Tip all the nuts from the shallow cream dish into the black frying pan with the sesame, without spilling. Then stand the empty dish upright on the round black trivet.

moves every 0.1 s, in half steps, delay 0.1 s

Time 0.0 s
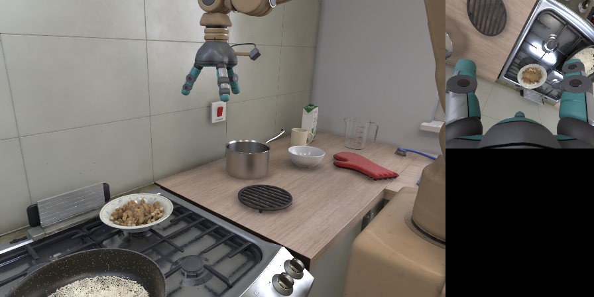C517 R499524452500600500432500427133t500420620i570540620m430540620e590450397

hold
R498502499499500502500t500504500i497498500m503498500
R496508501497502503500t500507500i494496500m506496500
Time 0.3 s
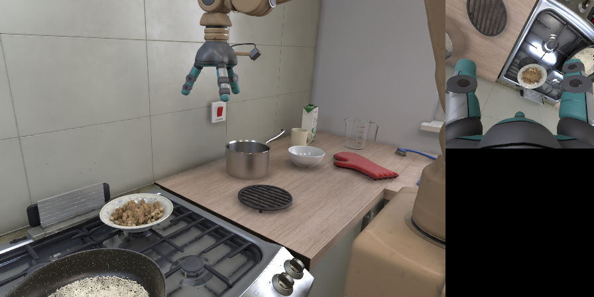C517 R499524452500600500432500427133t500420620i569540620m431540620e590450397

R491520503494506506500t500510500i491495500m509495500
R485532508489508509500t500511499i491495499m509495499
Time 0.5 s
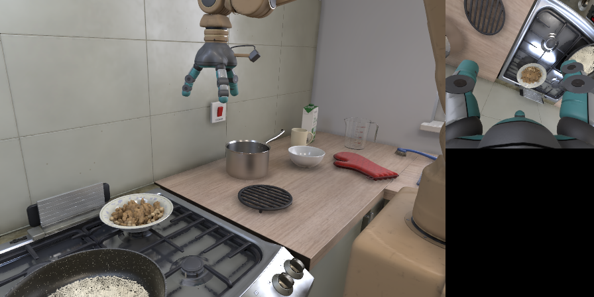C517 R498525452498600498431498428130t500424620i565538620m435538620e590450398

R480548511485510514500t500511499i491495499m509495499
R476564511484512518500t500511499i491495499m509495499
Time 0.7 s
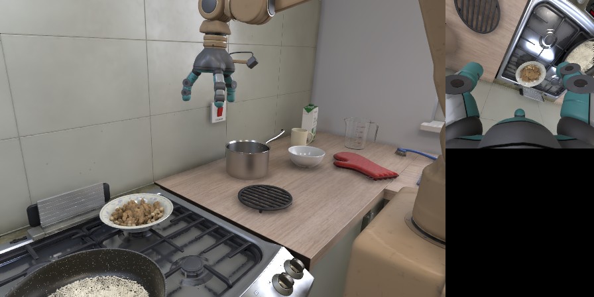C517 R495531453493599493428490431114t500433620i558534620m442534620e588452400

R473578513483512520500t500511500i491495500m509495500
R471586514483512520500t500511500i490494500m510494500
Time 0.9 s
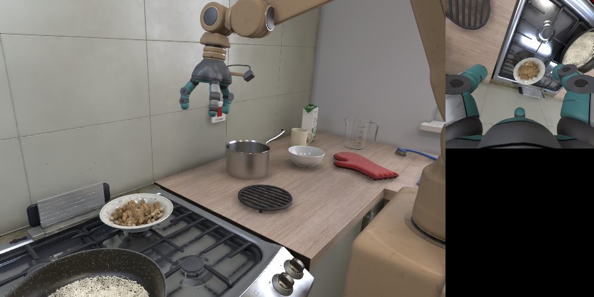C517 R493537454487598488427483434105t500437619i555532619m445532619e586452402

R471592514483512520500t500512500i489494500m511494500
R473592515485514521500t500512500i490494500m510494500
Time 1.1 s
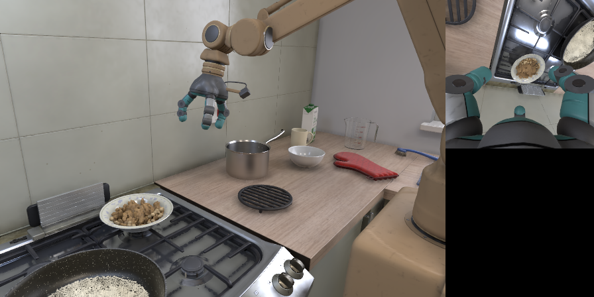C517 R490547456479596483425473439093t500444619i550529620m450529620e583455406

R473592513485512521500t500512500i490494500m510494500
R475594513486512519500t500512500i490494500m510494500
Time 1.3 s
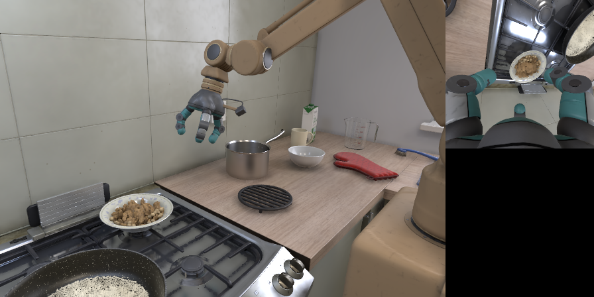C517 R487557457471593479425464445080t500451619i544525620m456525620e579458410

R474594511488512519500t500512500i490494500m510494500
R472594508490510520500t500512500i489494500m511494500
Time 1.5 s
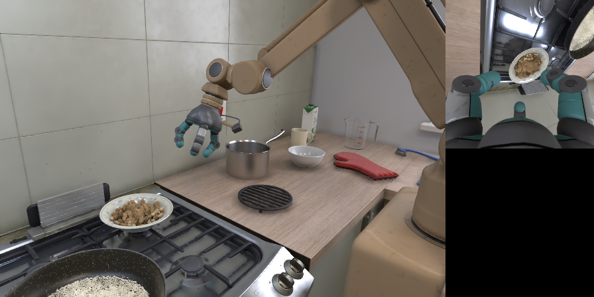C517 R484567458464590475425456450067t500458619i539522620m461522620e574463415

R475588507490510518500t500511500i489494500m511494500
R477580506492508514500t500505500i493496500m507496500
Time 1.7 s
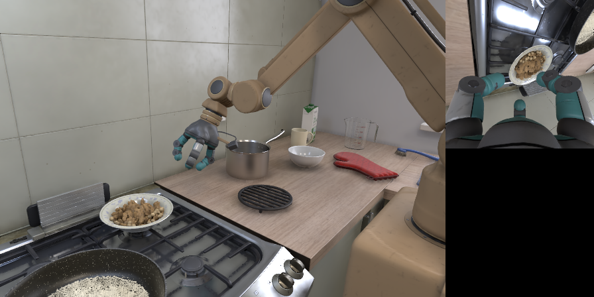C517 R481577459456586473427449455055t500464620i534519620m466519620e570468420

R479566502492508512500t500504500i495497500m505497500
R482552497495506511500t500502499i497498498m503498498
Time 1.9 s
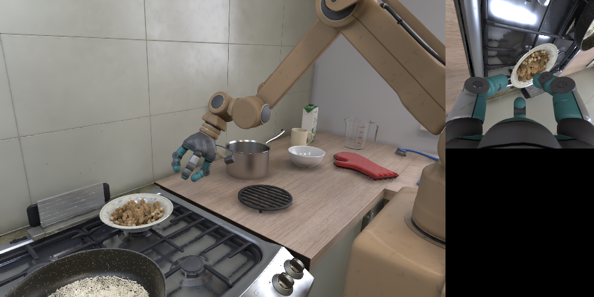C517 R478586459451583472429444459045t500468620i529517620m471517620e566474424

R487538496496504507500t500508497i491495495m509495495
R490524497496502505500t500501499i498499499m502499499
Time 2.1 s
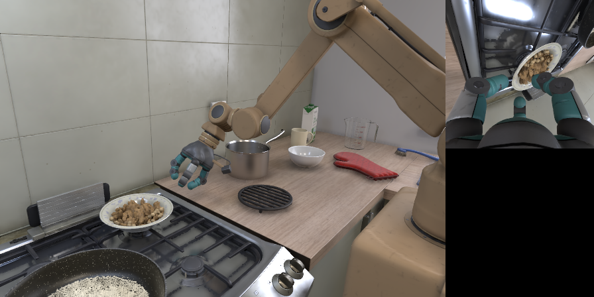C517 R476591459447580471430440461042t500469619i527516619m473516619e563479426

R494512498t500504499i494496498m506496498
R499504498t500506497i491495495m509495495
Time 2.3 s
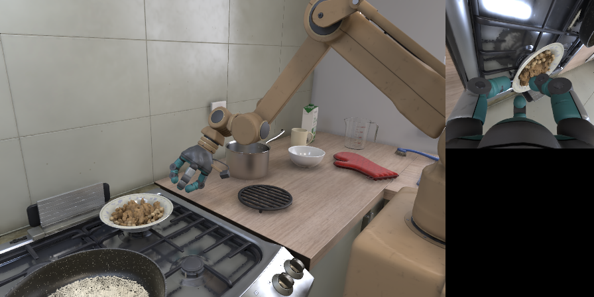C517 R475593459446579471431438463034t500472618i524514617m476514617e561481428

Rt500508496i489494494m511494494
Rt500498501i503502502m497502502
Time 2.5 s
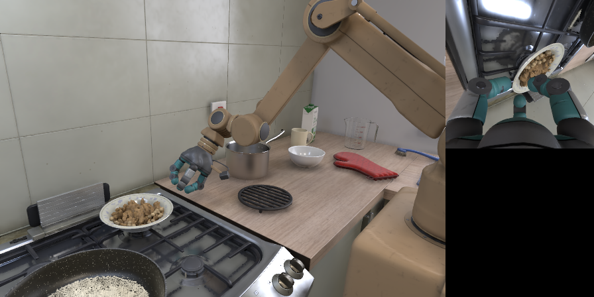C517 R475593459446579471431438463026t500475617i520512616m480512616e561482428

Rt500493504i508504505m492504505
R496502499t500492504
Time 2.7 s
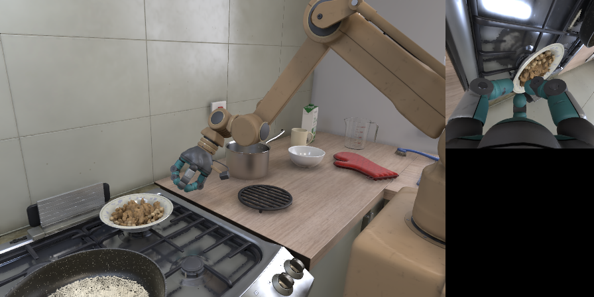C517 R475593459446579471431438463023t500476616i518511615m482511615e561482428

R489508495
R478520489
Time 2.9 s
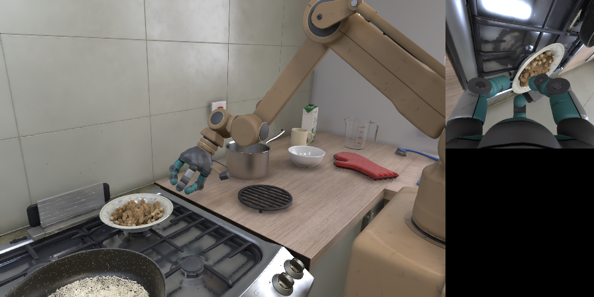C517 R474594458446579471431438463036t500471619i524514619m476514619e561482428

R469530484
R466534481
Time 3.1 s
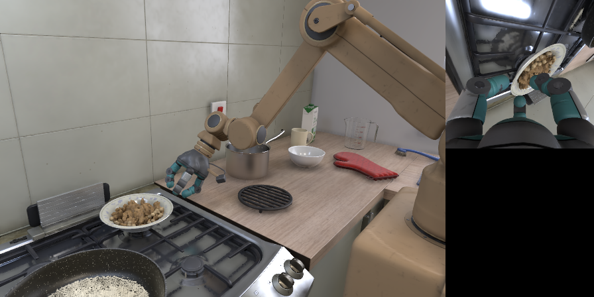C517 R472597457446579470431438463038t500470619i525515619m475515619e559484428

R466532481
R471528485
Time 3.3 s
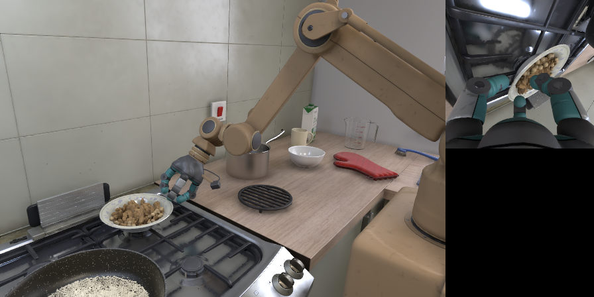C517 R468600455446579470431438463039t500470619i526515619m474515619e556487428

R478524489
R484520491i499500500m501500500
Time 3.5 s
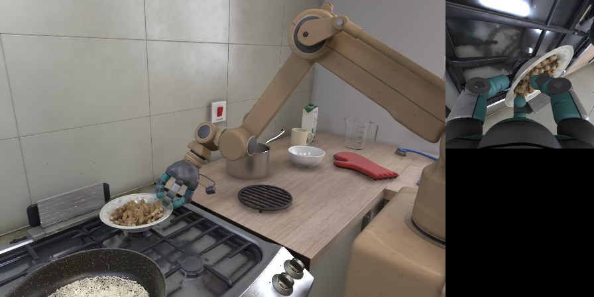C517 R465603453446579470431438463039t500470619i526515619m474515619e554490427

R488518492t500504498i495497497m505497497
R493514496t500501500i499499500m501499500
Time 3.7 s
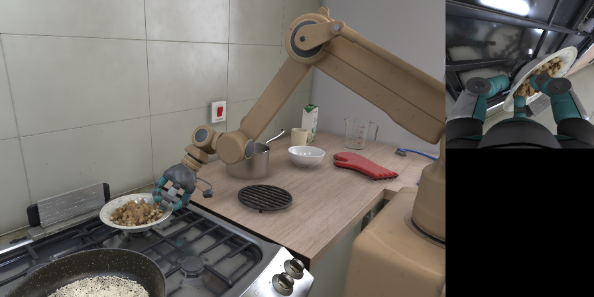C517 R463605452446579470431438463038t500470619i525515619m474515619e552493427

R496510499t500503499i497498498m504498498
R498506499t500506498i492496496m508495496
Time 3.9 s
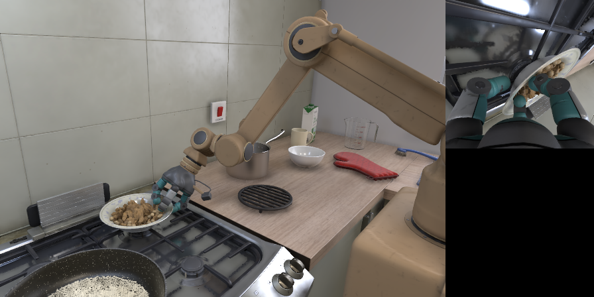C517 R463607452446579471431438463034t500472619i523514618m476514618e551494427

Rt500511494i486492491m513492491
Rt500499501i502501502m498501502
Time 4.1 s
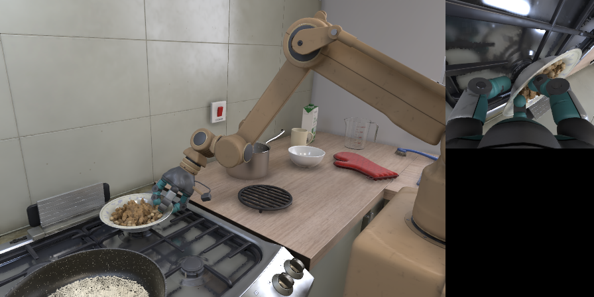C517 R462607452446579471431438463028t500475618i521512617m479512617e551495427

Rm494503504
Ri510506506m490506506
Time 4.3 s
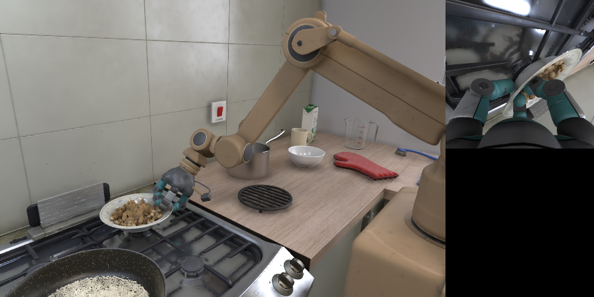C517 R462607452446579471431438463021t500477617i517510615m482510616e551495427

Ri509505504m492504504
Ri507504503m494503503
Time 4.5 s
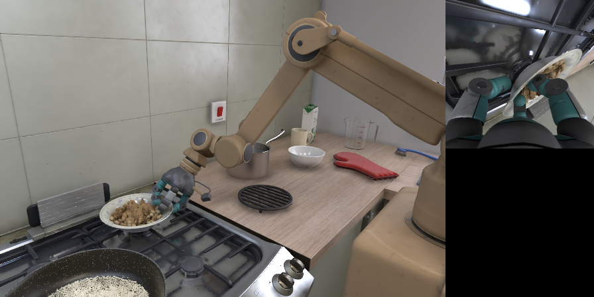C517 R462607452446579471431438463032t500473619i523513619m477513619e551495427

hold
hold
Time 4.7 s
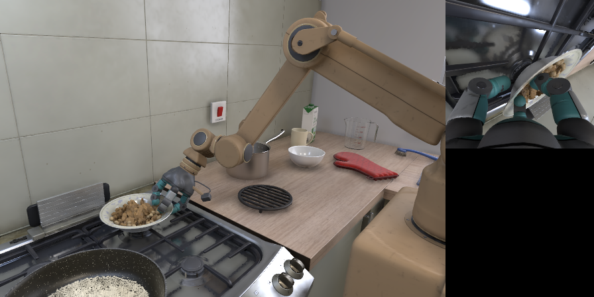C517 R462607452446579471431438463037t500472619i526515620m474515621e551495427

Rm498501500
Ri501500501m499501500
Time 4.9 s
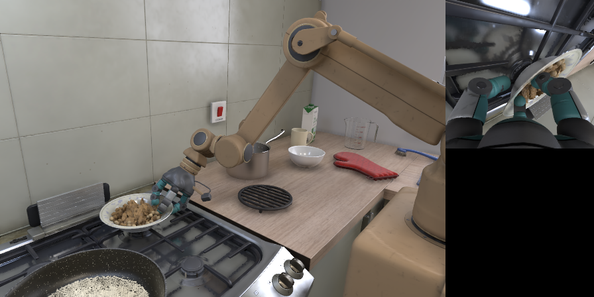C517 R462607452446579471431438463039t500472619i527516621m473515621e551495427

Rm500500499
Ri499499500
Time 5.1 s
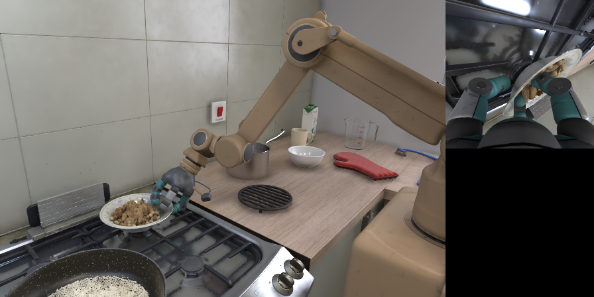C517 R462607452446579470431438463040t500472619i528516621m473516621e551495427

Rm501499499
Ri498499499
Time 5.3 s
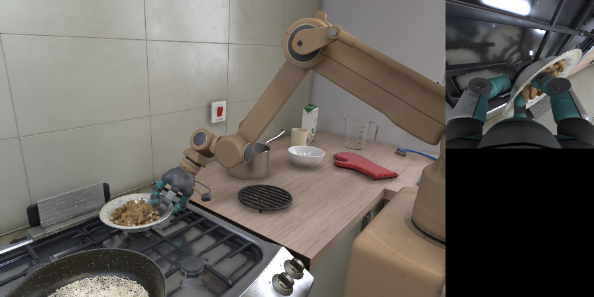C517 R462607452446579470431438463039t500472619i527516621m473515620e551495427

Ri498499499m502499500
Ri498499499m502499500
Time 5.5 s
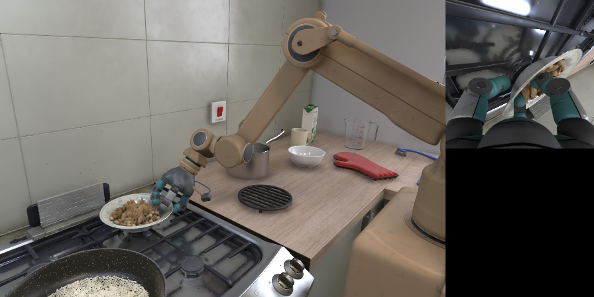C517 R462607452446579470431438463038t500472619i526515621m474515620e551495427

hold
Ri499499499
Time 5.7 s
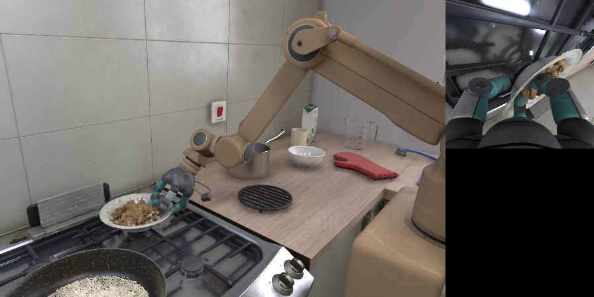C517 R462607452446579471431438463036t500472619i525514620m475515620e551495427

Rm502499499
hold
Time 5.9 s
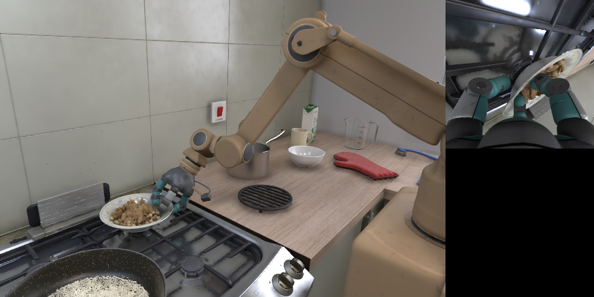C517 R462607452446579471431438463035t500472619i524514620m475514620e551495427

hold
hold
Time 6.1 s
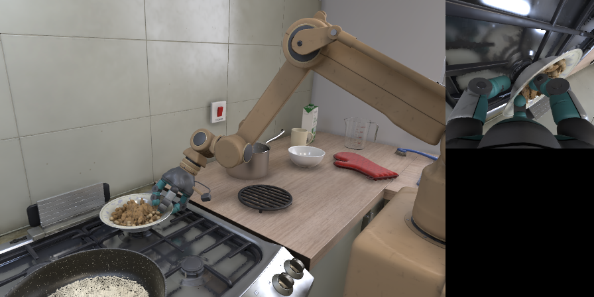C517 R462607452446579471431438463034t500472619i524514619m476514620e551495427

hold
hold
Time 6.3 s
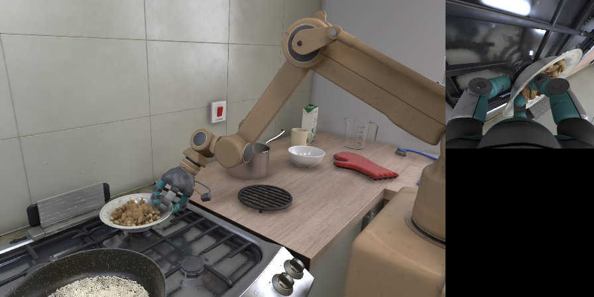C517 R462607452446579471431438463034t500472619i524514619m476514620e551495427

Rt500503500i498499500m503498500
Rt500504500i497498500m504498500
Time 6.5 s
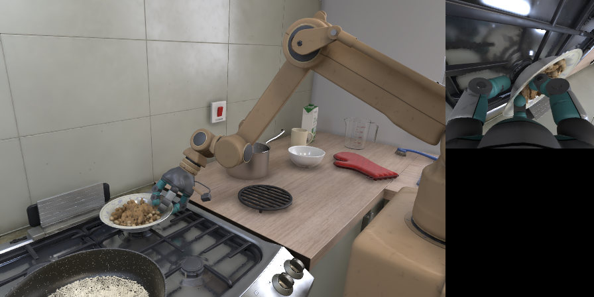C517 R462607452446579471431438463034t500472619i524514619m476514620e551495427

Rt500504500m504497500
Rt500505500i497498500m505497499
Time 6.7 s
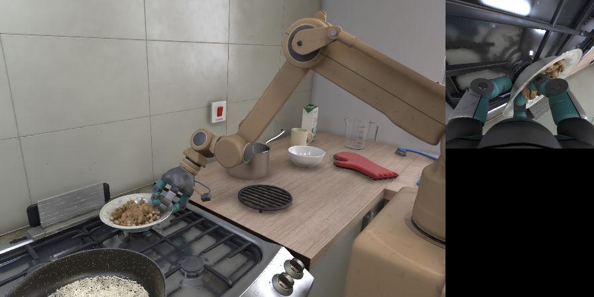C517 R462607452446579471431438463030t500475619i522513619m477513620e551495427

Rt500505500i497498500m506496502
Rt500505500i496498501m507496502
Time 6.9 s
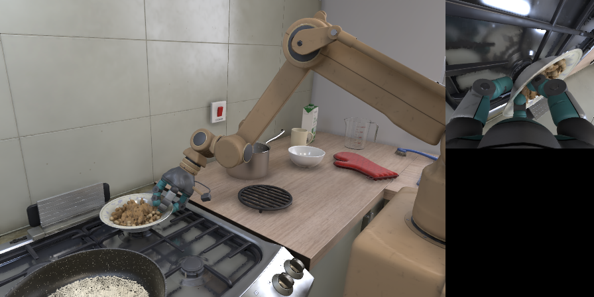C517 R462607452446579471431438463026t500477619i521512619m479512620e551495427

Rt500505500i495497503m507496501
Rt500505500i495497503m507496499
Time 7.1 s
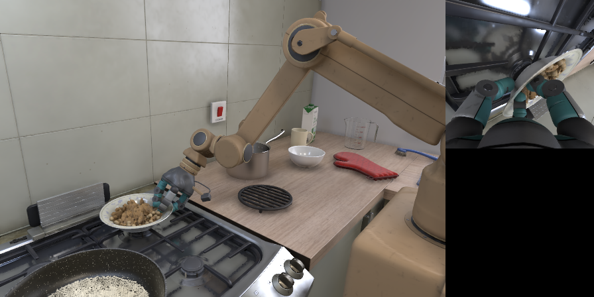C517 R462607452446579471431438463021t500480620i519511620m481511623e551495427

Rt500505500i494496501m506497498
Rt500505500m505497498
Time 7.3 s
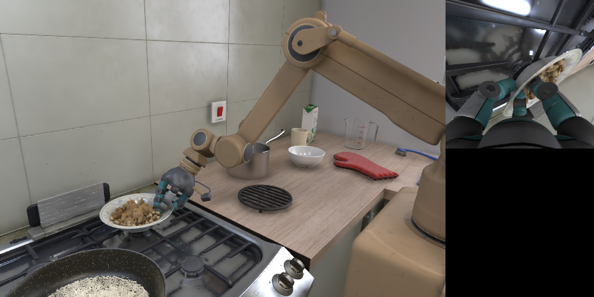C517 R462607452446579471431438463016t500482620i517510623m484509623e551495427

Rt500500499i495497498
Rt500499499
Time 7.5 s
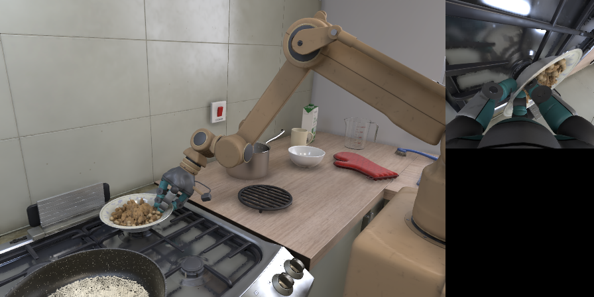C517 R463607452446579471431438463012t500484621i515508623m485509623e551495427

hold
hold
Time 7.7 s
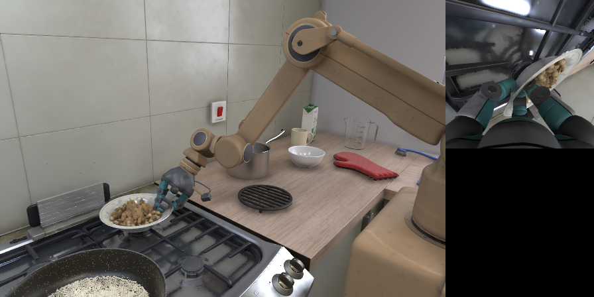C517 R462607452446579471431438463012t500483620i513508622m486508622e551495427

hold
Rm499500500
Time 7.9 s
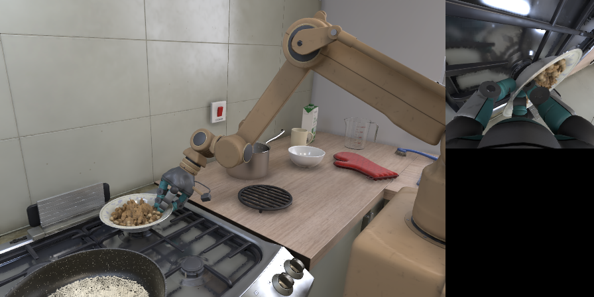C517 R462607452446579471431438463011t500482620i513507622m487508622e551495427

Ri501501501m498501501
Rt500509495i489494493m511493493
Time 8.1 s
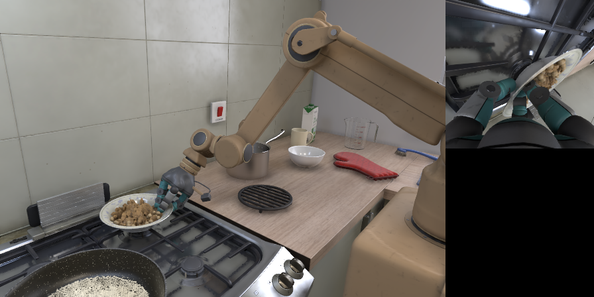C517 R462607452446579471431438463011t500482620i512507622m487507622e551495427

Rt500517487i477487479m523486479
Rt500523480i470483466m531482465
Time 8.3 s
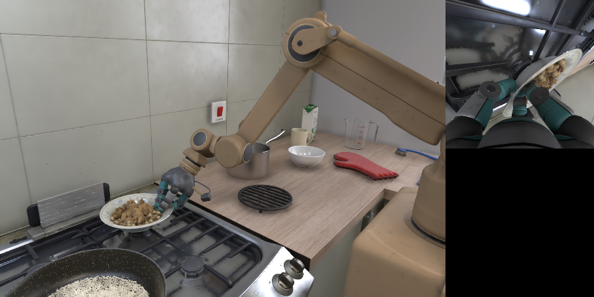C517 R462607452446579471431438463006t500483619i510506620m489506621e551495427

R500498500499502502500t500527480i472484466m527484466
R500496500498502506500t500526481
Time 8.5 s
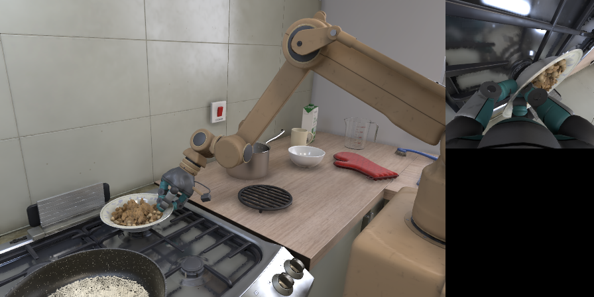C517 R462608452446579471431438463001t500485618i507504619m493504618e551495427

R502492499495500511500
R502488501491500516500t500527479i473484466
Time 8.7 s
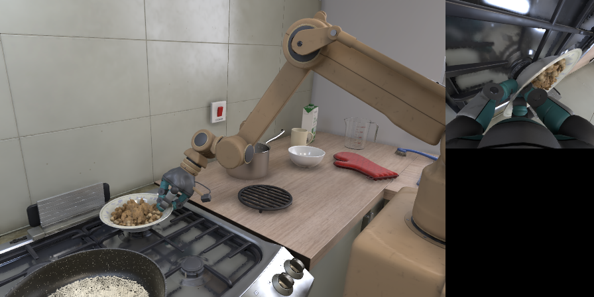C517 R462607452443576470433435464000t500486620i508504619m493504619e551495428

R502476501491500516500t500528478i473484465m527485466
R501460498494500513500
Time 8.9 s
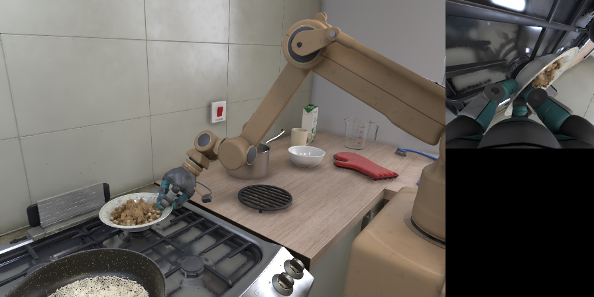C517 R462606452440573468436431466000t500486620i508504619m493504619e551495429

R502454494497500510500t500529477m527484465
R502452492
